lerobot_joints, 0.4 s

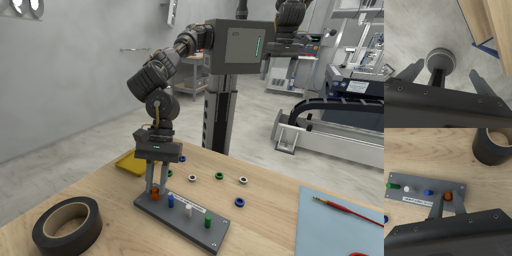R joints 66 37 -43 40 -59 -40 86, 734 -531 43, 44 -19 -88, -39 -92 0, 24. L joints 137 -9 -126 100 -39 39 -159, 457 -26 257, 0 0 -100, 0 -100 0, 110. Torso joints 751. Camera 1084 -534 390, -86 23 -45, 25 97 3
{"right_j1.pos": 65.9, "right_j2.pos": 37.3, "right_j3.pos": -42.9, "right_j4.pos": 39.7, "right_j5.pos": -58.6, "right_j6.pos": -40.2, "right_j7.pos": 86.1, "right_grip.pos": 21, "left_j1.pos": 137.1, "left_j2.pos": -8.6, "left_j3.pos": -125.9, "left_j4.pos": 99.7, "left_j5.pos": -38.9, "left_j6.pos": 39.3, "left_j7.pos": -158.6, "left_grip.pos": 100, "t1.pos": 751.1}

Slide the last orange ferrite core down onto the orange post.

{"right_j1.pos": 65.8, "right_j2.pos": 37.3, "right_j3.pos": -43.0, "right_j4.pos": 39.6, "right_j5.pos": -58.3, "right_j6.pos": -40.1, "right_j7.pos": 85.9, "right_grip.pos": 36, "left_j1.pos": 137.1, "left_j2.pos": -8.7, "left_j3.pos": -125.9, "left_j4.pos": 99.6, "left_j5.pos": -38.9, "left_j6.pos": 39.3, "left_j7.pos": -158.6, "left_grip.pos": 100, "t1.pos": 751.0}
